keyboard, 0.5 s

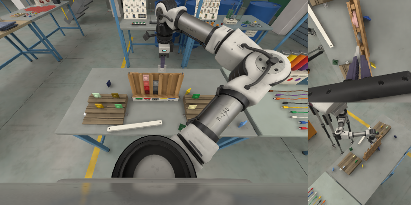R 46 338 499, 0 100 0, 2 0 100, 7. Base. Head 0 54. Camera 644, 0 81 58, 100 0 0

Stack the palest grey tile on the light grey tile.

> a28 f15 w10 x7
